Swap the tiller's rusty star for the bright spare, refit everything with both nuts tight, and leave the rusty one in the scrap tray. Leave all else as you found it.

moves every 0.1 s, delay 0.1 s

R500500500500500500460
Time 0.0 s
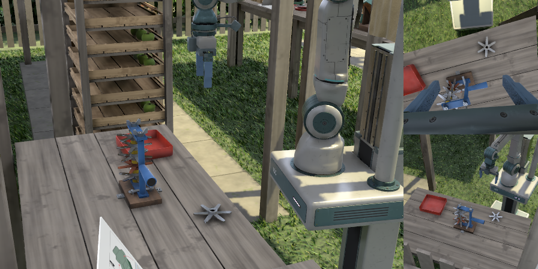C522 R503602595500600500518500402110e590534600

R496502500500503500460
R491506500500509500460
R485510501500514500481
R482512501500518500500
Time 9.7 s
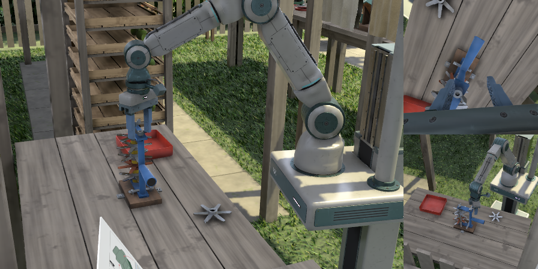C522 R457640588500600500440500420056e538549601

R474500520500499499500
R469500509500499500500
R474500492500498500500
R486500478
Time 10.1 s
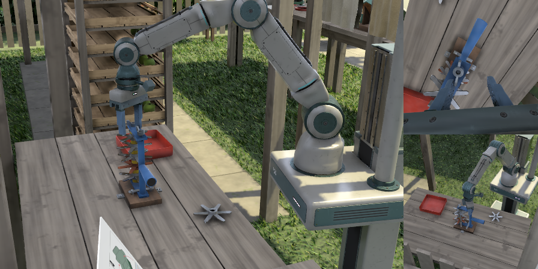C522 R448640595500600500442500419057e532554604

R502500471500498501500
R515500472
R526499482500499501500
R531499494500499500500
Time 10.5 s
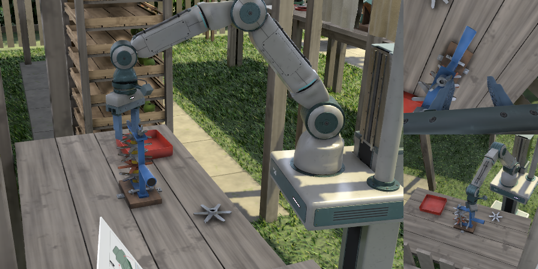C522 R449640585500600500444500417057e531555601

R525499507
R515499515500499499500
R505500517
R500500515
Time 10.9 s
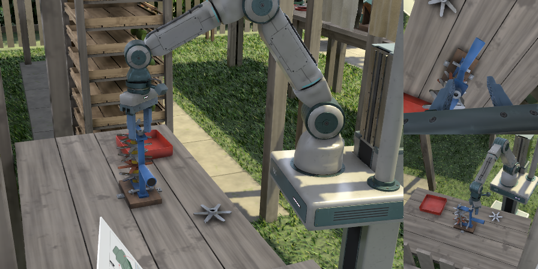C522 R458640587500600500445500416056e539549601

R498500511500500500500
R499500509
R503500509
R505500511
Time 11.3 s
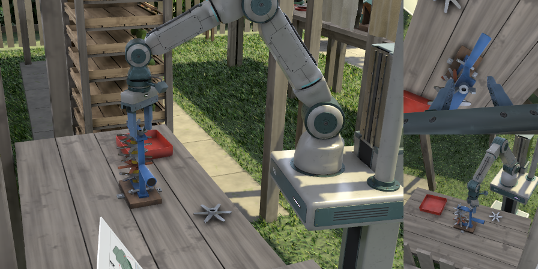C522 R458640592500600500445500416057e539549603

R499503511
R493506510
R493506506
R497502502
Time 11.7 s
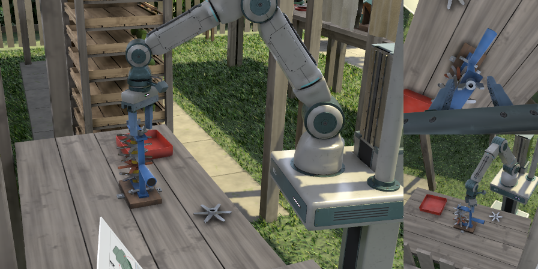C522 R457642596500600500445500416057e538549604

hold
hold
hold
R500500500500500500477
hold
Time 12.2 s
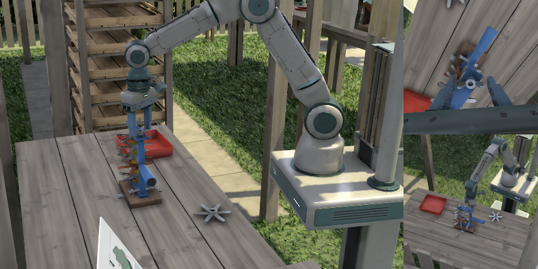C522 R456642596500600500445500416057e538550605

hold
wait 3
R500492500
R500485498
R498482488500501500500
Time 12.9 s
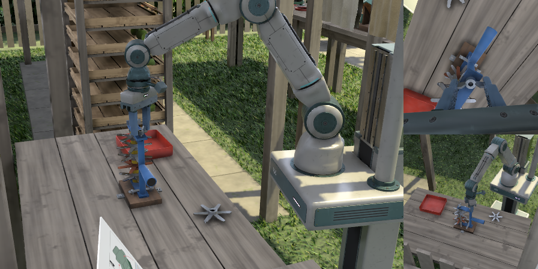C522 R456641596500600500445500416043e538550604

R495486476500502500500
R491498460500503500500e490507489
R489512450500504500500
R489527448500504500500
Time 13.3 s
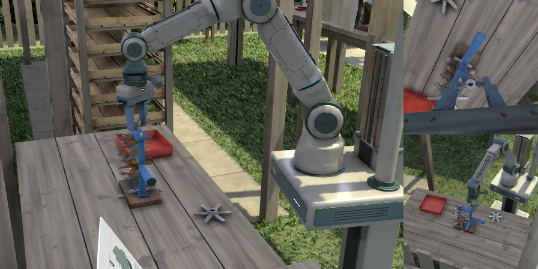C522 R455636588500600500443500418043e537550602

R489535451500504500500
R491542457500504500500
R492547463499505501500
R494553470499505501500
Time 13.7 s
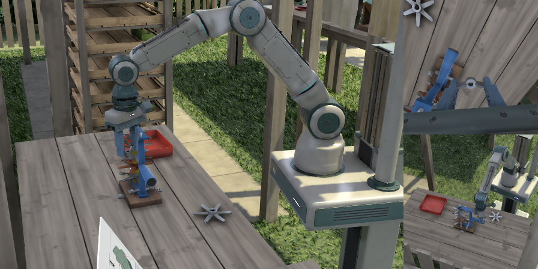C522 R450649568501600501438501421043e528558593

R495556476500504500500
R496558483500504500500
R497559488500504501500
R499558493500504501500
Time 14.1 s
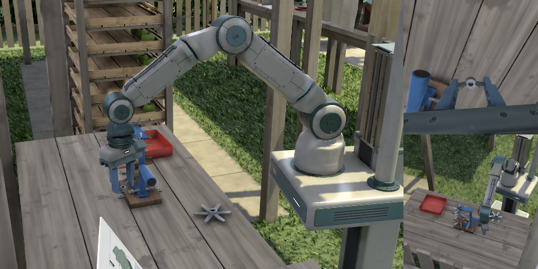C522 R448671557501600500434501425043e518569586

R500555496500504500500
R500543498
R500529500
R500516501
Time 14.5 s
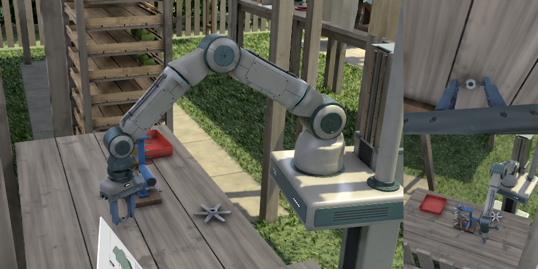C522 R448693555501600500430501429043e511580581

R500510500
R500505500
hold
hold
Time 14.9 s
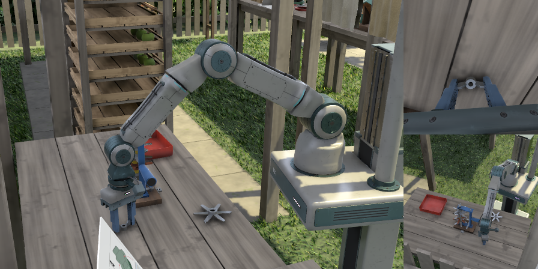C522 R447697555500600500430500429043e510582581

R500501500
R500500500500501500513
hold
hold
hold
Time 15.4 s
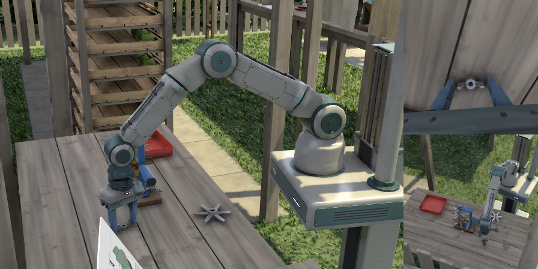C522 R447697555500600500429500429056e510582581

R500498500
R500492500
R500482500e505489506
R500465500500504500500
R500451502500508500500
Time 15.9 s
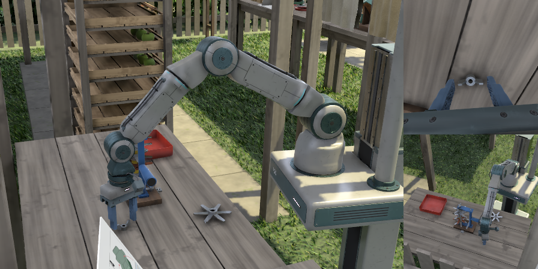C522 R448693555500600500429500430056e511581582

R500444505500511500500
R501443511500511500500
R500444518500511500500
R500445524500511500500
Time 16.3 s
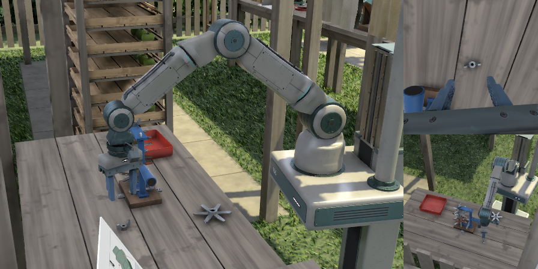C522 R448671558500600500420500441056e518569584

R501449528500511500500
R501452533500511500500
R501456539500512500500
R500459543500512500500
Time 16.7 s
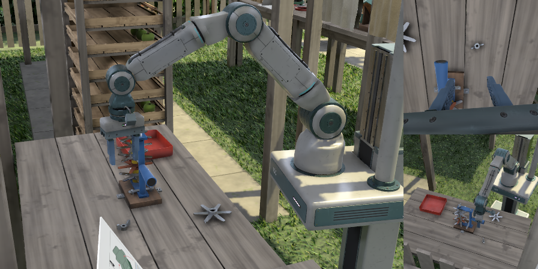C522 R448650570499600500411499454056e526559589

R500465547500511499500
R501471550500511499500
R501479554500511500500
R501485557500511500500e507494522
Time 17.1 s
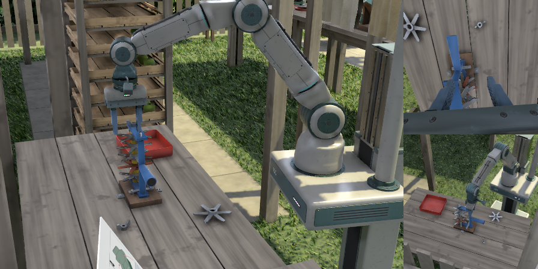C522 R448637589500600500405500469056e532554596

R501493557500511500500e503498522
R501500554500510500500e500500520
R501504541501508500500
R501506527501505500500
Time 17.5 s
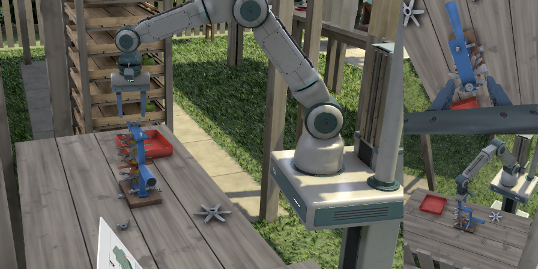C522 R449634611500600500401500483056e534552605

R500504513500503500500
R500502504
hold
hold
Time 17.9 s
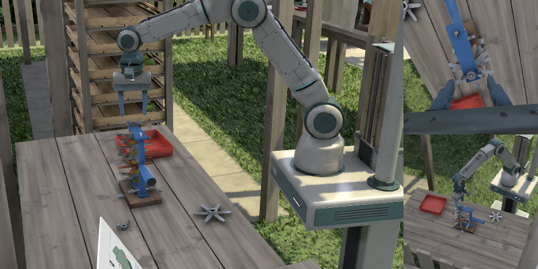C522 R449636616500600500401500487056e533553607

hold
R500509500
R500517500
R500520499
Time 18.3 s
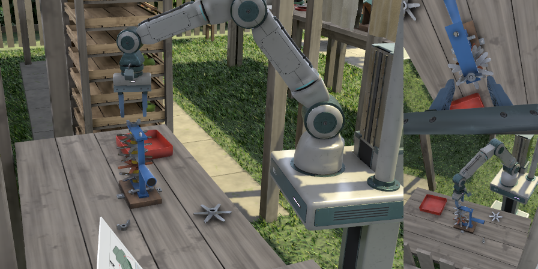C522 R449638616500600500401500487056e533553607

R500515500
R500507500
hold
R500500500
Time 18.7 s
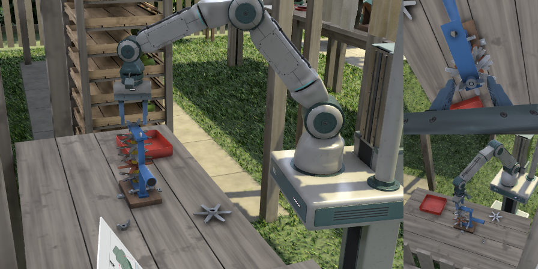C522 R449643616500600500401500487056e531554607

R500500500500500500477
hold
hold
hold
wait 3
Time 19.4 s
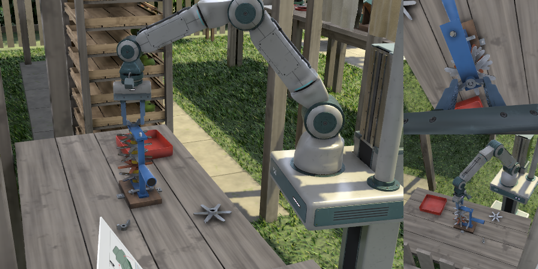C522 R449643616500600500401500487043e531554607

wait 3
R501500500500482500500
R501500500500465500500
R501500500500455499500
R501500500501458499500
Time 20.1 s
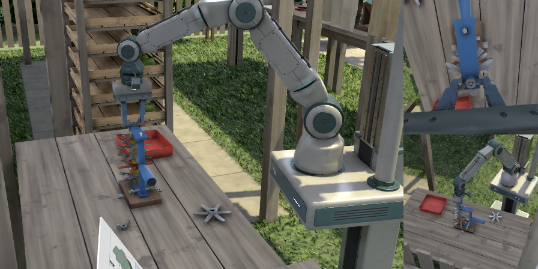C522 R449643616500600500409499458043e532554608

R501500500501472500500
R501500500500488500514
hold
hold
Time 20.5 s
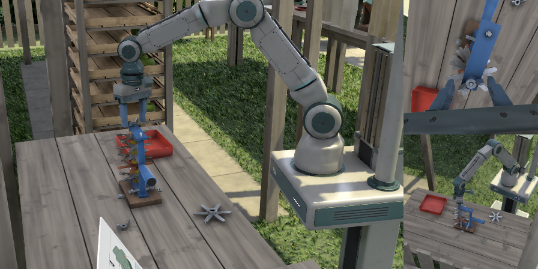C522 R449643616499600499428499431057e532554611

hold
R499499501
R494497506
R490496512
R495496514
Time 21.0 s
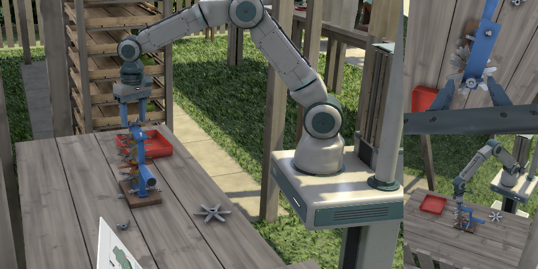C522 R448642617499600500428499431057e531555611

R505497511
R514497499
R518499488501499500500
R523500484
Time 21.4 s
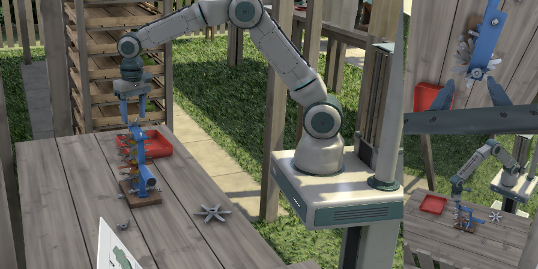C522 R449641621499600499428499431057e532554612

R528500489500499499500
R526499503499498500500
R518499518
R504500528500499499500
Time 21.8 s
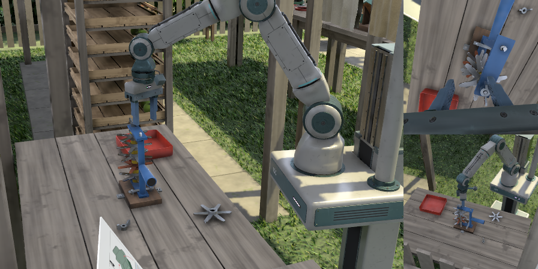C522 R458641616500600500429500430057e540549610

R490500530500499499500
R477500523
R470500513501499500500
R473500496501499500500
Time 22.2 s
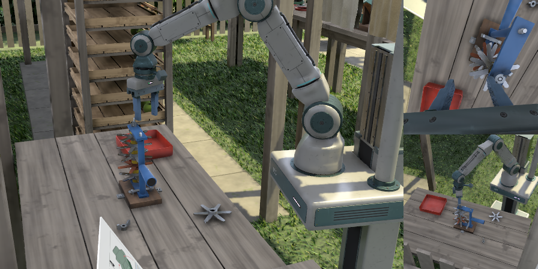C522 R456641627500600499430499428056e538551614

R481500481501498500500e487509497
R497500472
R510500471500499501500
R523500478
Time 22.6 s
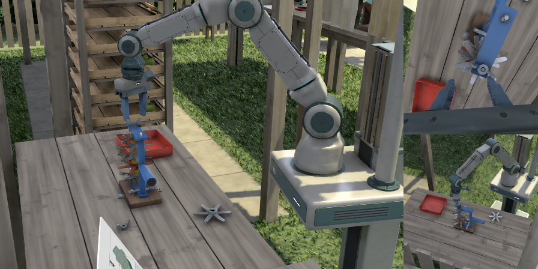C522 R449641623500600500432501427056e532555614

R529499488499498500500
R527499505
R518499519
R503500528500499499500
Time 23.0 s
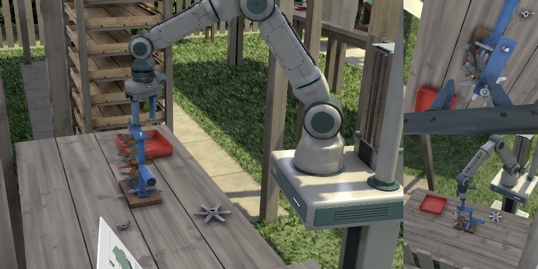C522 R458641617499600500433500426057e540549611

R489500530500498499500
R476500522
R470500511500499500500
R473500494
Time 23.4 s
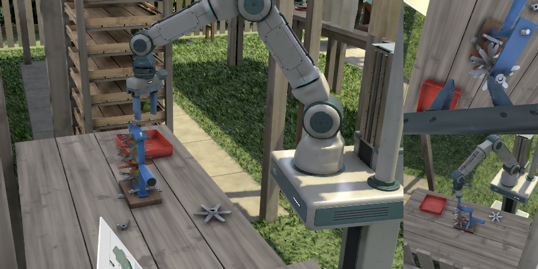C522 R456641627500600500435500424056e537551615

R482500480501499501500
R498499472501498501500
R512499471
R524499480
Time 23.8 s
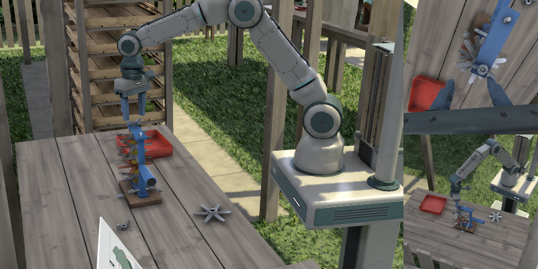C522 R449641622500600500436500423056e532555614

R530499490499499500500
R527500507499498500500
R517500520
R500500528500499499500
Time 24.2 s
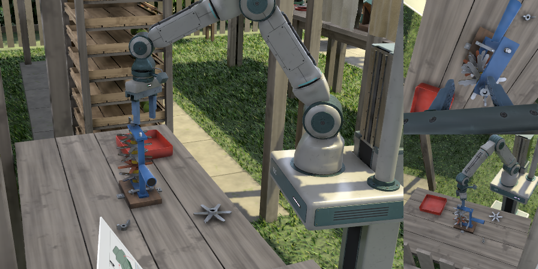C522 R458640618499600500438500422057e540549611

R487500529500499499500
R475500521500499500500
R470500509501499500500
R473500492501499500500
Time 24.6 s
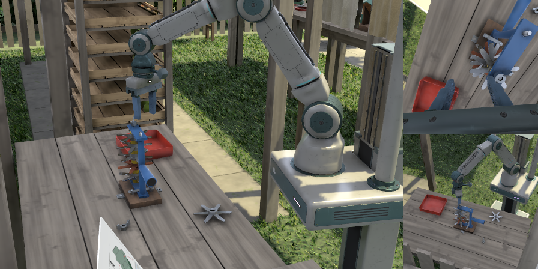C522 R455640628500600499439500421056e537551615

R483500479500498500500
R499500472
R513499472500499501500
R525499480500499501500
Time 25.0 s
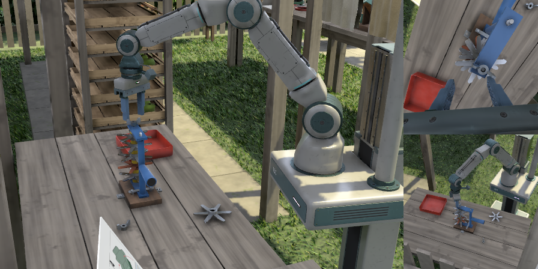C522 R448640623501600500441500420056e532555614

R531499492500498500500
R527499509
R516500521
R499500528500499500500e499504514
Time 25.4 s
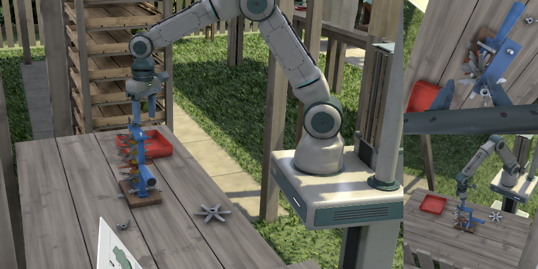C522 R458640618500600500442500418057e540549611

R485500528500498500500
R473500519
R469500507
R475500492500499500500
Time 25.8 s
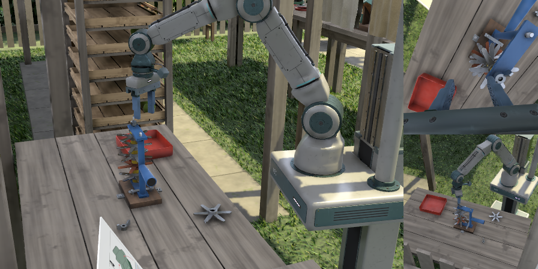C522 R454640628500600500444500417056e537552616

R486500484
R496499483
R500500486
R501500488500499500500
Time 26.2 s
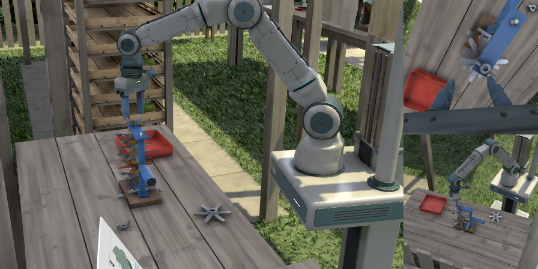C522 R448640624500600500445500417056e531556615

R501500491
R497500491
R496500490
R500503489
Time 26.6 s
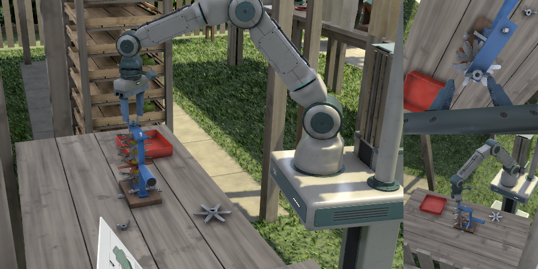C522 R448640620500600500445500416057e531555614

R506506491
R507505495
R504502498
hold
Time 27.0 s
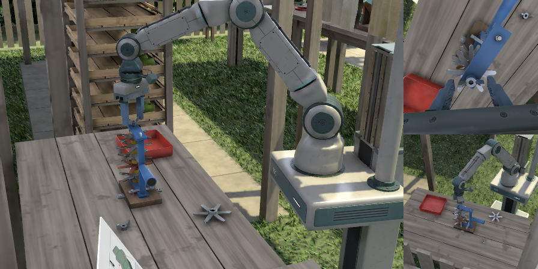C522 R449642616500600500445500416057e532555612

hold
R500500500500500500477
hold
hold
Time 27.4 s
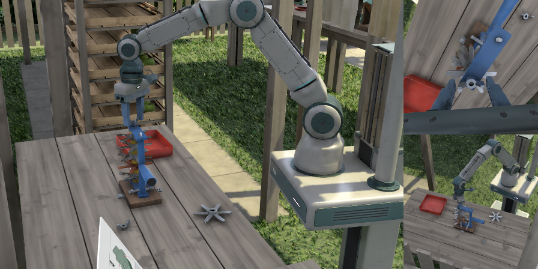C522 R449642616500600500445500416043e532555612

hold
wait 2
R500493500
R500485502500501500500
R501477511
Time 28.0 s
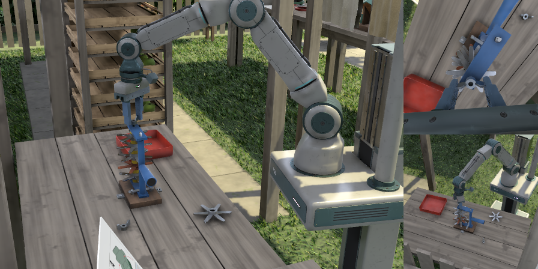C522 R449640616500600500445500416043e532555612

R503477522500502500500
R504491536500503500500
R505508545500504500500
R506528547500504500500
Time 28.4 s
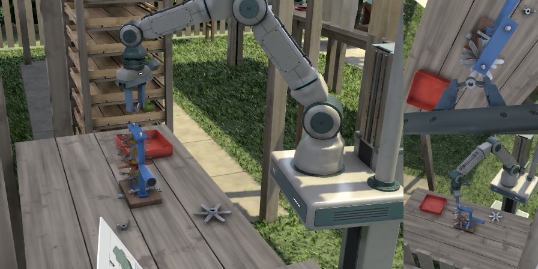C522 R450634626500600500443500418043e535553614

R505539543500505500500
R505548535500505500500
R503553528500504500500
R503557522501504500500
